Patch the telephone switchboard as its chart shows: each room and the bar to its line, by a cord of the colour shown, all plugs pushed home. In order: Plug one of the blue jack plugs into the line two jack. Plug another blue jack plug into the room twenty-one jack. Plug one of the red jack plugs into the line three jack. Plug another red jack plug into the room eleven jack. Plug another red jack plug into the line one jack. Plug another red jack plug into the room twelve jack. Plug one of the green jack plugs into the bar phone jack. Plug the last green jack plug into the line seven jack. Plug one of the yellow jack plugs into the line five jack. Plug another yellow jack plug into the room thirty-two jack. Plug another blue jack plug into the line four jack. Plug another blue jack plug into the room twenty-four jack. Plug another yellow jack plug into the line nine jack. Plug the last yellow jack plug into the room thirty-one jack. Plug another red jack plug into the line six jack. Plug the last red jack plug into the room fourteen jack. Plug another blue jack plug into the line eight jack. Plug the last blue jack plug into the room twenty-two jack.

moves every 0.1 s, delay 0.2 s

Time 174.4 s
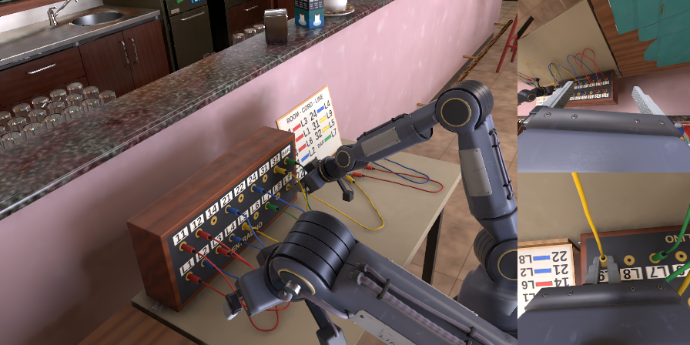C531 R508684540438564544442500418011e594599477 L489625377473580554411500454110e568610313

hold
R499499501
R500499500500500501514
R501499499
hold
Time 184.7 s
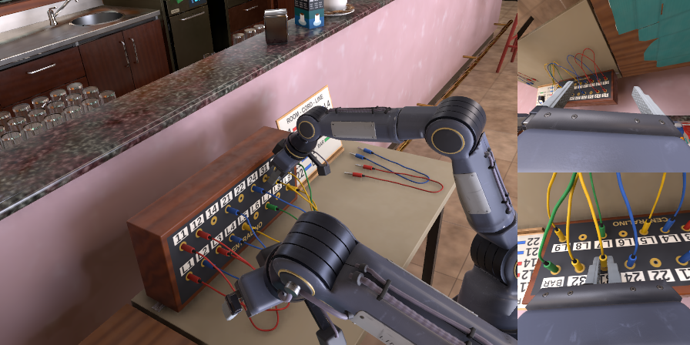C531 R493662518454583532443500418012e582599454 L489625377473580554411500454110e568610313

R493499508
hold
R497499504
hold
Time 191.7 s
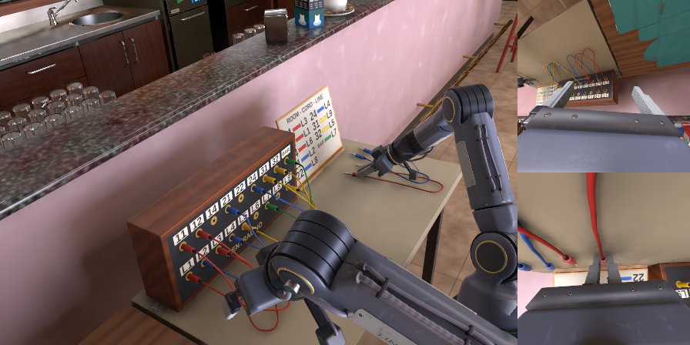C531 R562702581431565532457500410012e608612504 L489625378473580553411500454110e568610313

R491466489
R483462481500502500500
R475460473500502500500
R470463468500502500500
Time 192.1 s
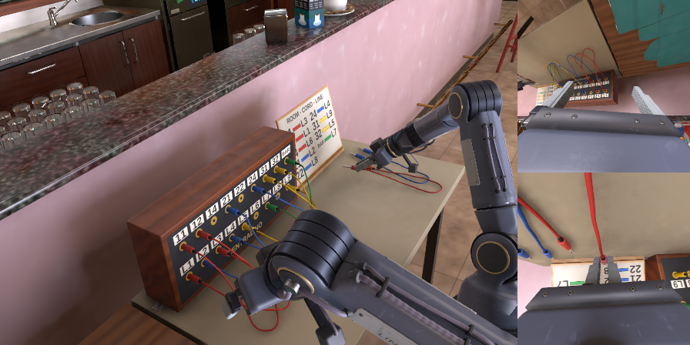C531 R559692578431565533456500410012e610608499 L489625378473580553411500454110e568610313

R469467467500502500500
R468467467500502501500
R469467467500503501500
R469467466500503500500
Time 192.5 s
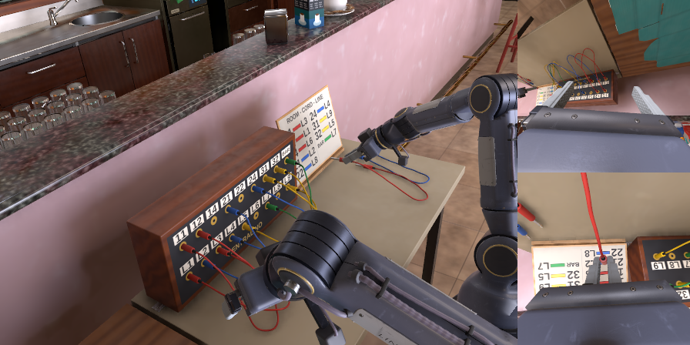C531 R547677565433565536453500412012e615599485 L489625377473580553411500454110e568610313

R468467466500502500500e507493477
R468467466500502500500
R466470464500502500500
R464473462500503500500
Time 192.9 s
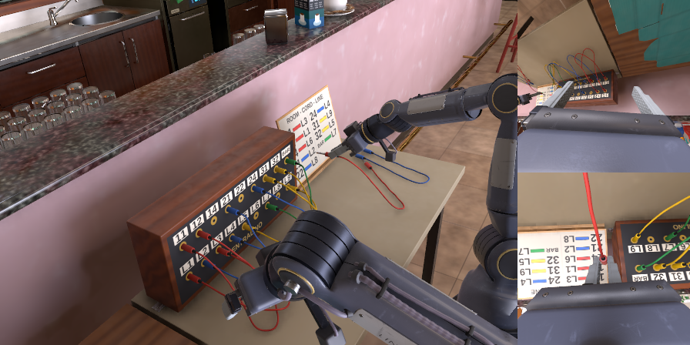C531 R534663551434564538450500413012e620595475 L489625377473580553411500454110e568610313

R463481461
R462487460500502500500
R461492458499502501500e470495468
R461495457500502501500e466497464
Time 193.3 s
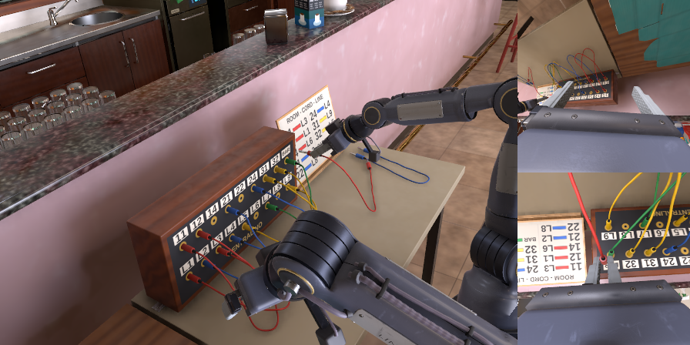C531 R520654535435565541447500415012e619593467 L489625377473580553411500454110e568610313

R461497459500502500500e466500464
R463500461500502500500e467504467
R468511465
R476522474500501501500
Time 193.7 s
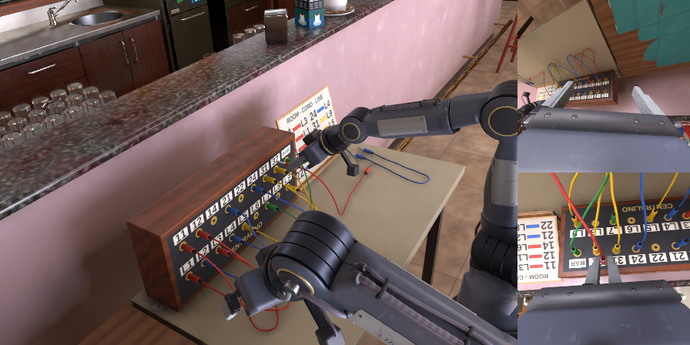C531 R504652517437565543444500417012e606592452 L489625377473580553411500454110e568610313

R487535485
R496541495
R500544499
R499542498
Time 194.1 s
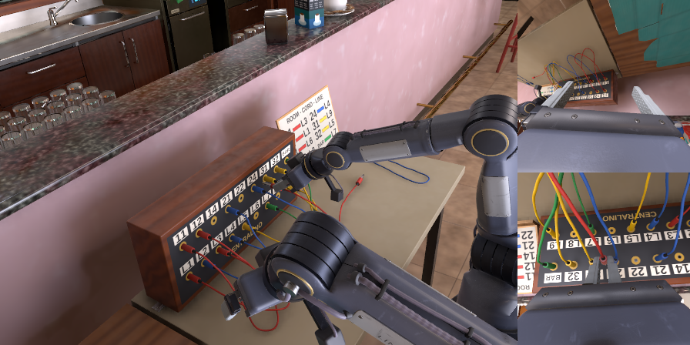C531 R495663507437564544443500418012e594594443 L489625377473580554411500454110e568610313

R496534493
R493526489
R492519489
R492516491
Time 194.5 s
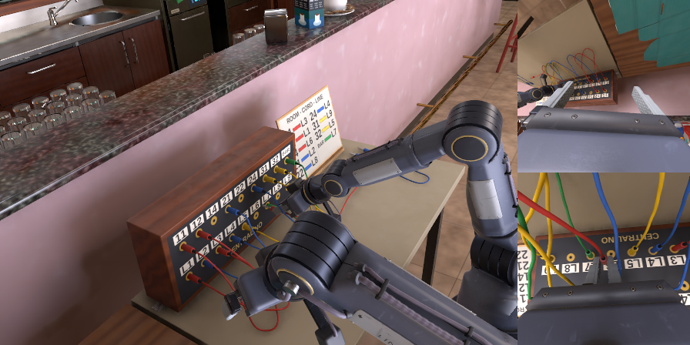C531 R494679505437564544443500418012e586597444 L489625377473580554411500454110e568610313

R496509496
hold
R501499500
hold
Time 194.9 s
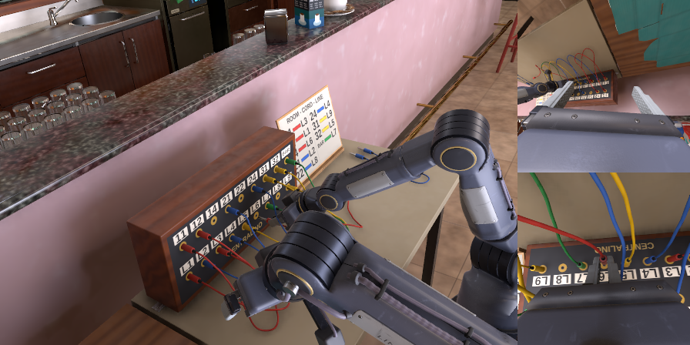C531 R491685502437564544443500418012e580600442 L489625377473580554411500454110e568610313

hold
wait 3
R502499501
hold
hold
